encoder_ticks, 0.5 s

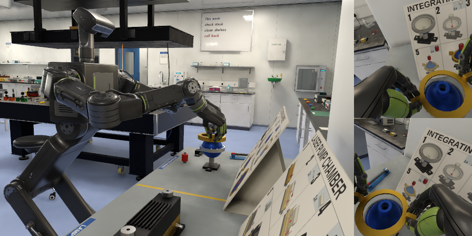R joints 75 30 -70 89 -116 61 -127, 583 -29 150, -8 37 -93, 98 21 0, 5, tips 14 37 124, 21 58 125, 4 58 125, -13 53 122, -28 55 109. L joints 61 34 -53 106 42 -83 75, 556 98 149, 7 -37 -93, -98 -21 1, 7, tips 15 -34 125, 21 -56 126, 4 -56 126, -13 -50 122, -27 -52 109. Torso joints 378. Base. Camera 735 -1071 379, -27 95 -16, 96 28 2
2906,2391,1250,3062,727,2745,602,5,14,37,124,21,58,125,4,58,125,-13,53,122,-28,55,109,2738,2438,1446,3256,2525,1106,2903,7,15,-34,125,21,-56,126,4,-56,126,-13,-50,122,-27,-52,109,378,0,0,2048

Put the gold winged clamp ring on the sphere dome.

2903,2393,1249,3060,727,2741,599,0,15,49,120,20,50,123,4,54,123,-13,54,122,-27,55,109,2737,2435,1445,3254,2522,1108,2902,0,15,-40,123,21,-54,125,4,-55,126,-13,-50,122,-27,-52,109,378,0,0,2048
